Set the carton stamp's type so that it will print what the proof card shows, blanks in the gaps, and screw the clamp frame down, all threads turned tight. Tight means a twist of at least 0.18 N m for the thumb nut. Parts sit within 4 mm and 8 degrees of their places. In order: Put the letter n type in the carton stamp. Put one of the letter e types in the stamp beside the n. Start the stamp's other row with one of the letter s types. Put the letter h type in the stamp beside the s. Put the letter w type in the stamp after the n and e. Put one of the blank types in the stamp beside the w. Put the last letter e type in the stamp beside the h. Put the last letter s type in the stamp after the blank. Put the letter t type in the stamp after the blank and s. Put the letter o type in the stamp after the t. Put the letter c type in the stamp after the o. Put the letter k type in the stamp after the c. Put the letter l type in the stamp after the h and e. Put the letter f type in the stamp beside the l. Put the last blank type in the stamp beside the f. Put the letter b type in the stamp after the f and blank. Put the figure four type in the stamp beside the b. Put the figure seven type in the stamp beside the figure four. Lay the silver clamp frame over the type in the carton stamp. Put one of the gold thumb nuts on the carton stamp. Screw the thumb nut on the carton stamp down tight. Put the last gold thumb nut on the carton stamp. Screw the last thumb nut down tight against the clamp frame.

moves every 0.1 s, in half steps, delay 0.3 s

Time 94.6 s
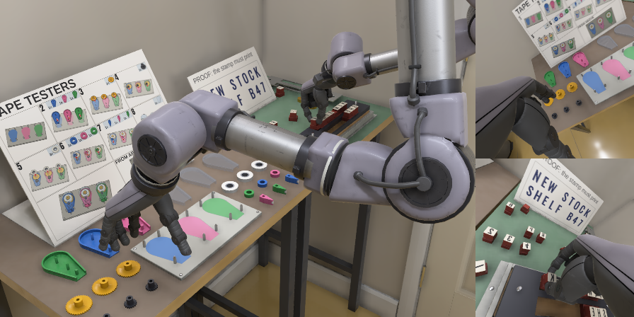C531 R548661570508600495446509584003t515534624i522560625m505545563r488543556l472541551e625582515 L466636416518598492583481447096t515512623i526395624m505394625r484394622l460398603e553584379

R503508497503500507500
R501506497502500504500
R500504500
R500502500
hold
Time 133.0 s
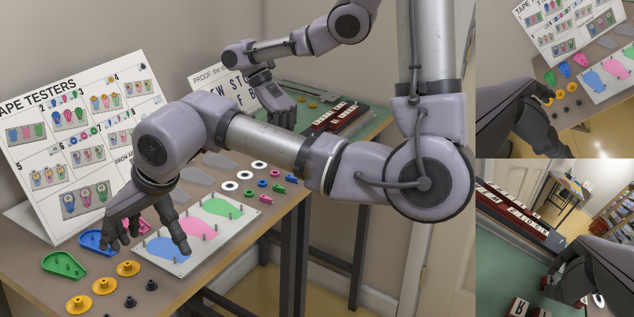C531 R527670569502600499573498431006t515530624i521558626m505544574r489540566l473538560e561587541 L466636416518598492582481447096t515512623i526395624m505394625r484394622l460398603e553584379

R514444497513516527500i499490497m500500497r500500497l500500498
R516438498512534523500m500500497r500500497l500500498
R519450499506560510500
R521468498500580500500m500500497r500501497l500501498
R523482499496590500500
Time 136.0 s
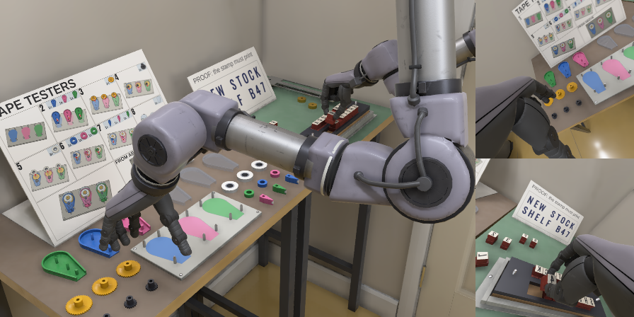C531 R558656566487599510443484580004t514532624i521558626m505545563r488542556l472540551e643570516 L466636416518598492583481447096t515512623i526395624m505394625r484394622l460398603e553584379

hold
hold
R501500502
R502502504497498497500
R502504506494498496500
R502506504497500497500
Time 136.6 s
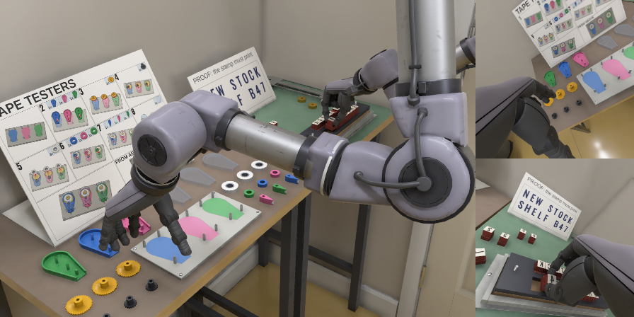C531 R559660566487599511446484583004t514532624i521558626m505545563r488542556l472540551e640572515 L466636416518598492582481447096t515512623i526395624m505394625r484394622l460398603e553584379

R503508501
R501508502495500493500
R496506506490500487500
R493508505489500485500
R497510503490500487500
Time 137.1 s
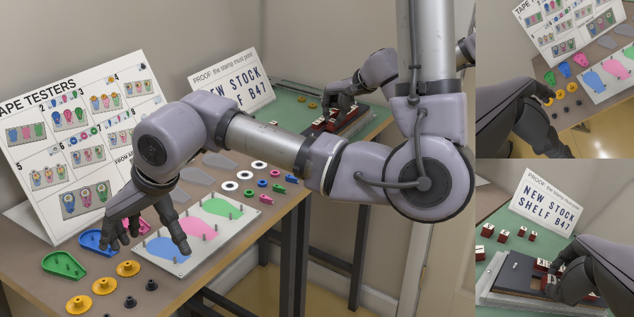C531 R559661567489599508445487583004t514532624i521558626m505545563r488542556l472540551e640572515 L466636416518598492583481447096t515512623i526395624m505394625r484394622l460398603e553584379

R499508503
R499506503498500496500
R500506500
hold
hold
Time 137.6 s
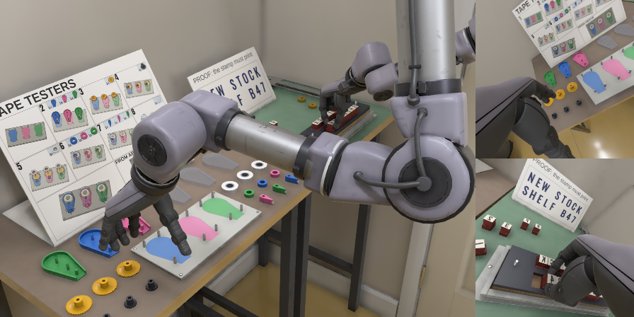C531 R559663568499600499444500583004t515532624i521558626m505545563r488542556l472540551e636575515 L466636416518598492583481447096t515512623i526395624m505394625r484394622l460398603e553584379

R503500501t502508498i500492497
Rt501503499i500497499
Rt500499500i500501500
R501500502
Rt500499500i500501500
R501498502
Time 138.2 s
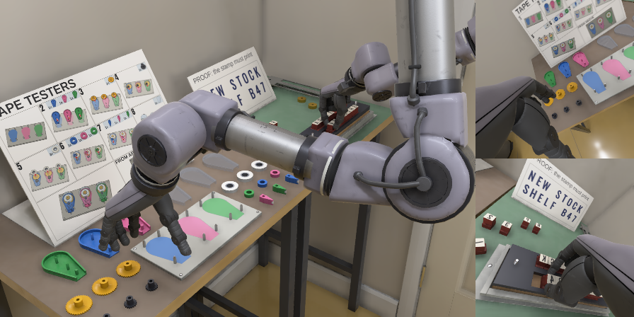C531 R559664568500600499444500583006t515531624i521558626m505545563r488542556l472540551e636576515 L466636416518598492583481447096t515512623i526395624m505394625r484394622l460398603e553584379

R500484500t500497500i500503500
R500470500500498500500t500495500i501507500m500499503r500499503l500499502
R497464497500490500500m500499506r500499505l500499504
R488466492500478500500t500498500m500500506r500499505l501498505
R474476485500452500500t500501501m500500506r500499505l500499505
R465490478500428500500m500499505r500499505l500499504
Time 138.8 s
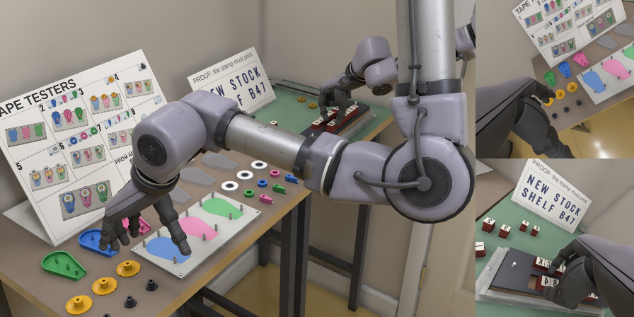C531 R559659568500600499443500582013t515526624i522564626m505544565r488542558l473539552e637574515 L466636416518598492582481447096t515512623i526395624m505394625r484394622l460398603e553584379

R460498476501418502500t500501500m500499504
R456498473499414503500
R455498471499408503500
R455500471499408503500
R454500467498406501500
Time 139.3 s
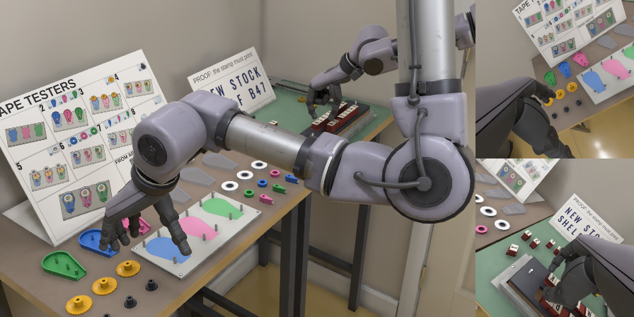C531 R551656563500600500407500537014t515526624i522567626m505543573r489540566l473537559e639573520 L466636416518598492582481447096t515512623i526395624m505394625r484394622l460398603e553584379

R451498466496404502500
R452500468496404502500
R455508469496406500500
R460524471496416500500
R464542476497428499500
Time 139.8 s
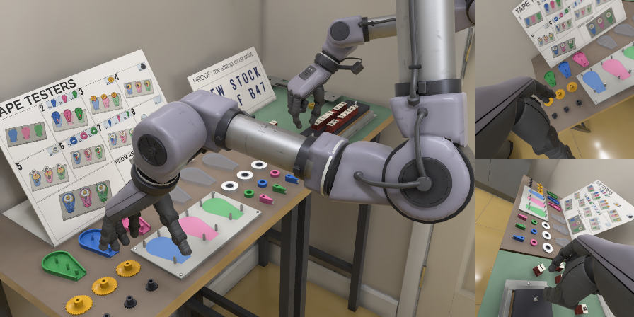C531 R538655554499600500412499452014t515526624i522567626m505543574r489540566l473537559e630577538 L466636416518598492582481447096t515512623i526395624m505394625r484394622l460398603e553584379

R478544483497454499500
R491536493497482499500
R500524500
hold
hold
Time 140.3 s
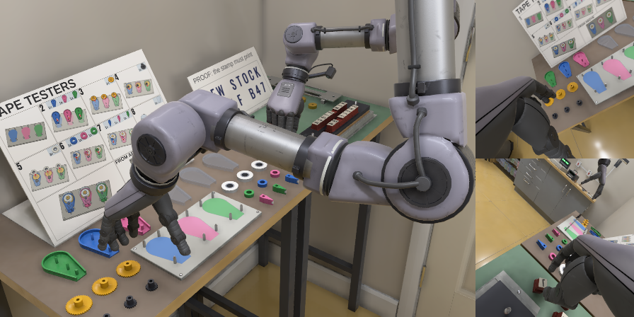C531 R530664548499600497457497410014t515526624i522567626m505543574r489540566l473537559e605588537 L466636416517598492583481447096t515512623i526395624m505394625r484394622l460398603e553584379

hold
R501516497500498500500i500498500
R503528497t500504500i499495500
R501520497i499494500
Rt500504500i499494500
Rt500504500i499494500
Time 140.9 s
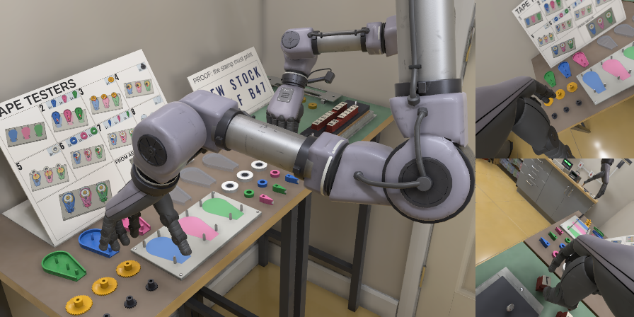C531 R530667548500600497458497409014t515526624i522566626m505543574r489540566l473537559e602589536 L466636416518598492582481447096t515512623i526395624m505394625r484394622l460398603e553584379

R500500500t500504500i499494499
Rt501501500i500496499
R500496500t501505498i499493497m500500499r500500499l500500499
R500476500t501510497i499490496m500500497r500500497l500500498
R503454501500504500500t501512497i499490496l500500497
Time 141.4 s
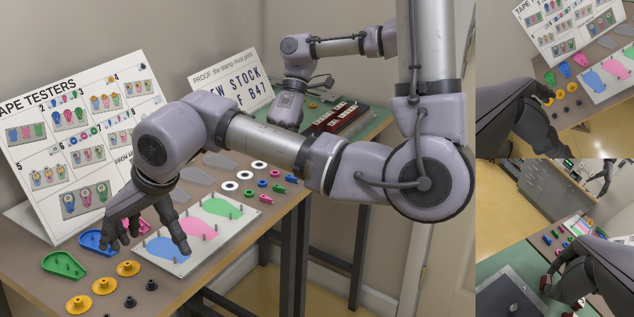C531 R530670547500600497458497409006t515531625i521559626m505543574r489540566l473537559e601590536 L466636416518598492582481447096t515512623i526395624m505394625r484394622l460398603e553584379

R510438509500522500500t502512497i499489496m500500497r500500497
R519432514498544501500m500500497r500500497l500500498
R532450519494568502500m500500497l500500498
R538474523493586503500m500500497r500500497l500500498
R540492524495592504500
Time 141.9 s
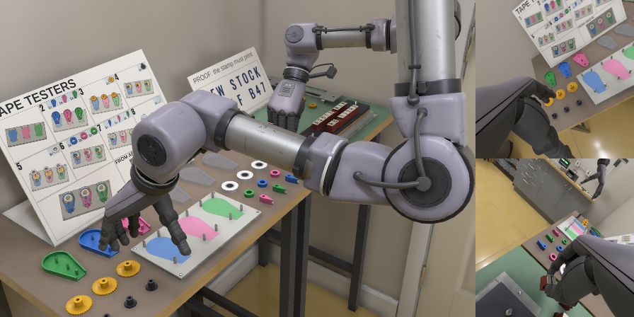C531 R531661548500600497452498412004t514531624i521557625m505543571r489540563l473537556e608588538 L466636416518598492583481447096t515512623i526395624m505394625r484394622l460398603e553584379

R540498524496596506500m500500497r500501497l500501498
R541500522497594508500
R540500523499590507500
R535502518500578506500m500501498r500501499l500501499
R529502514502566506500
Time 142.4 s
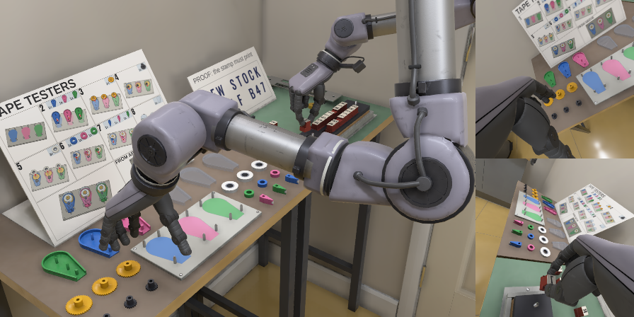C531 R540653554494600495404493472004t514531624i521557625m505543566r488541558l473538553e634574538 L466636416518598493582481447096t515512623i526395624m505394625r484394622l460398603e553584378

R527502513504562505500
R524502512503556503500m500501499r500501499l500501499
R521504509502550504500
R518504508502548504500
R518506508503546503500
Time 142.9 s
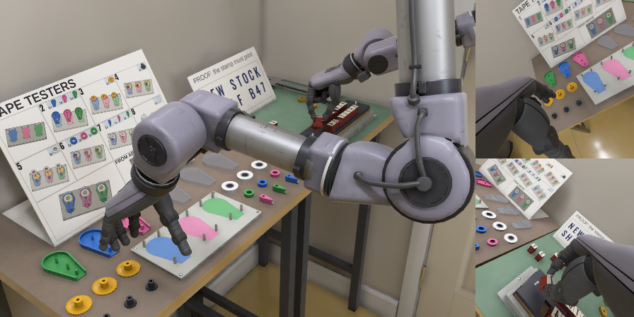C531 R549653559487599501410488541004t514531624i521557625m505544563r488542556l473539552e641571517 L466636416518598492583481447096t515512623i526395624m505394625r484394622l460398603e553584379

R518512508503546503500
R515520509502540504500
R508528503502522504500
R503528501501506502500
R501516502
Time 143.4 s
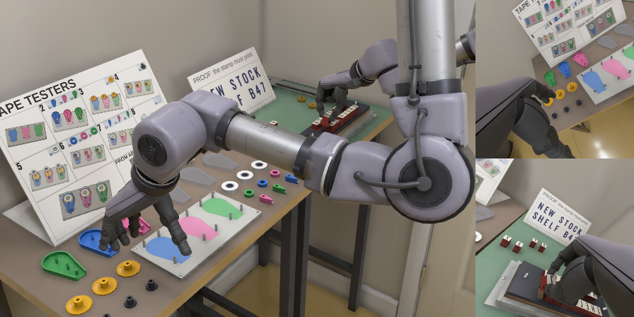C531 R555655562487599509437485576005t514531624i521557625m505545562r488543556l472540551e641571510 L466636416518598492582481447096t515512623i526395624m505394625r484394622l460398603e553584379

hold
R500500500
hold
hold
R502500504499502498500
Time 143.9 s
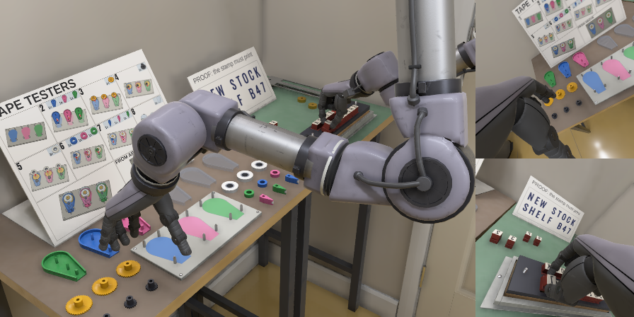C531 R556660563487599510445484582005t514531624i521557625m505545562r488543556l472540551e638573511 L466636416518598492583481447096t515512623i526395624m505394625r484394622l460398603e553584379

R502500506499504498500
R500500504
R501504502
R502506499
R502508499498500496500
R497508503494502492500
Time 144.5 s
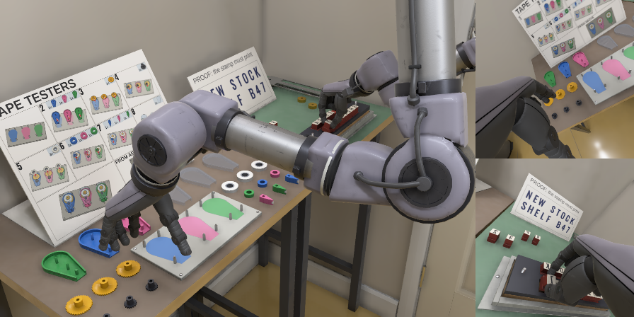C531 R556660564487599510447485583005t514531624i521557625m505545562r488543556l472540551e638573511 L466636416518598492582481447096t515512623i526395624m505394625r484394622l460398603e553584379

R493506505490502487500
R494508502490500487500
R494508502491498489500t503512496i499490496
R496508502
R498506501498500496500
